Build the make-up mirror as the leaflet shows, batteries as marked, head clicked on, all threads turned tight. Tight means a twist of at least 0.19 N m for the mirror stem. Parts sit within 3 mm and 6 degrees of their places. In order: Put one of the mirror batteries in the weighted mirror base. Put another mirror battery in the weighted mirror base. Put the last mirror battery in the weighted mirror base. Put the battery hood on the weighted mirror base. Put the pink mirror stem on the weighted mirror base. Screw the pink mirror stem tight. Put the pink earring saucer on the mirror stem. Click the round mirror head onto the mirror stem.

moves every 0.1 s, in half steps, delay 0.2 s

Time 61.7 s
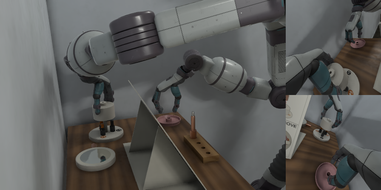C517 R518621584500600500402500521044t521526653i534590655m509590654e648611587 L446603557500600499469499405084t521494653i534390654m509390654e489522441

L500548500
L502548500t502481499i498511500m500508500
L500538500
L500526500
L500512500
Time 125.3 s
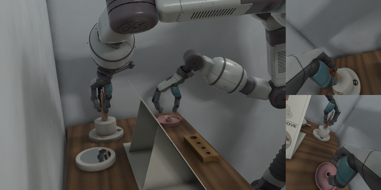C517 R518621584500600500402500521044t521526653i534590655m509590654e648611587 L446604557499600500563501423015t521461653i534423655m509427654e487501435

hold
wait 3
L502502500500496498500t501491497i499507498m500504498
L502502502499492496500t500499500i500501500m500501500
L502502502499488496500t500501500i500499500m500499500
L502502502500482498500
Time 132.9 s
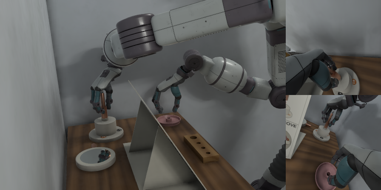C517 R519621584500600500402500521044t521526653i534590655m509590654e648611587 L447604558500600502549499587029t521467653i534418655m509417654e491524472

L500500500498472500500
L500500500498488500500
L500500500
hold
hold
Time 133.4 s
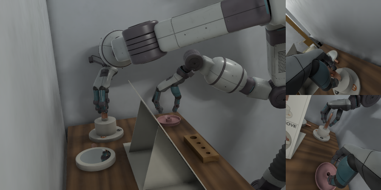C517 R518621584500600500402500521044t521526653i534590655m509590654e648611587 L447604558500600500518500598029t521467653i534418655m509417654e494530482

Lt500496500i500504500m500502501
Lt500495500i500506500m500504501
L502500500500502500500t500495500i500506500m500504500
Lt500496500i500506500m500506500
L500500500500504500500t500501500i500501500m500506500
L500500500500506500500m500505500
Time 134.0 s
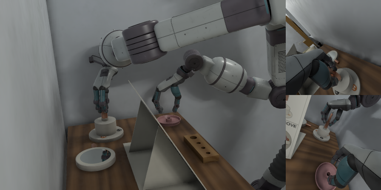C517 R518621584500600500402500521044t521526653i534590655m509590654e648611587 L447604558500600500519500598021t522463653i534422655m509421655e494530482

L500502500500510500500m500506500
L500504500500516500500t500494499i499506499m500502499e494490489
L500504500502532500500t501487497i499509497m500504497
L500504502502552500500t501484496i499510497m500505497
L500504500502574500500t501484496i498511497m500507497e480468440
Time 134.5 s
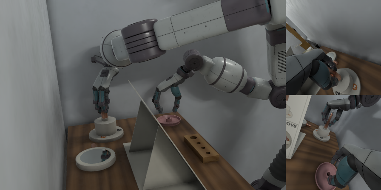C517 R519621584500600500402500521044t521526653i534590655m509590654e648611587 L447604557500600500529500596018t522463653i534423655m509427655e494529481

L500504500502590500500t502483495i498511497m499507497
L500504500502598500500t502482494i498512496m499508496e478454414
L500504500502600500500
L500504500502600498500e487460407
L500502500502600498500
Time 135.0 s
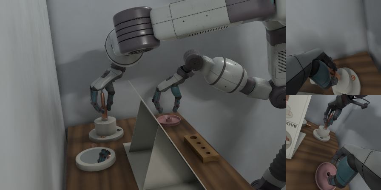C517 R519621584500600500402500521044t521526653i534590655m509590654e649611587 L447604557499600500586501551015t521461653i535424655m509427654e489520464

L500504502502600498500e498468409
L500504502504600497500e501468417
L502502502504596497500
L502502502504592497500e504468447
L502502502504572497500
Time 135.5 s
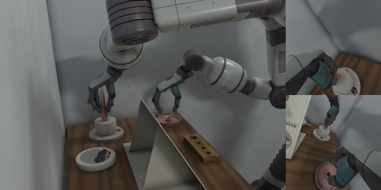C517 R519621584500600500402500521044t521526653i534590655m509590654e648611587 L447604557499600499593500463015t520461653i535424655m509427654e487510442

L502502502502550498500t504483495m500508497
L502502502502526498500
L502502502502510498500
hold
hold
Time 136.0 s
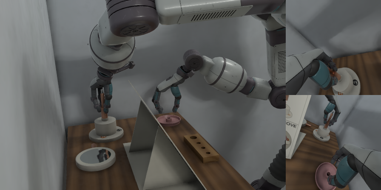C517 R518621584500600500402500521044t521526653i534590655m509590654e648611587 L446604557499600500565500424015t520461653i535424655m509427654e488503435

L500500500500500500500
hold
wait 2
L500500500500500500500
hold
hold
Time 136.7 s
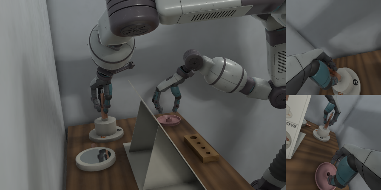C517 R518621584500600500402500521044t521526653i534590655m509590654e648611588 L446604557499600500563501422015t521461653i535424655m509427654e488503434

hold
hold
L502500502500496498500t502490498i498507498m500504499
L504502501499492496500t500499500i500501500m500501500
L504502501500488498500t500501500i500499500m500499500
L504502501500484498500
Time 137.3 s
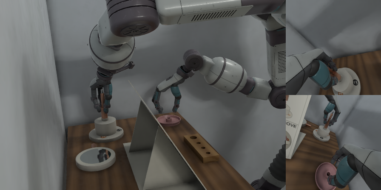C517 R518621584500600500402500521044t521526653i534590655m509590654e648611588 L446604557499600500564501423016t521461653i535424655m509427654e488503434

L504502501500472500500t501501500i500499500m500499500
L504500501500454500500i500499500e500522510
L502500502500436500500t501504500i500495500m500496500
L502500502498422500500i499494499m500494499e497528543
L502500502498414500500i499496499m500493499
